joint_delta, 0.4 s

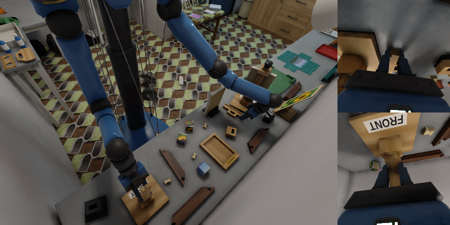R joints -5 20 96 6 -80 -10, 662 -137 923, 56 16 -81, -28 96 0, 29. L joints 39 45 38 -6 -104 163, 463 559 820, -34 -15 -93, 39 -92 0, 25. Torso joints 668. Base. Camera 833 -132 1639, -55 27 -79, 41 91 3

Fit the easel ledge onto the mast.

R500501500500500500471 L500496513500491499475
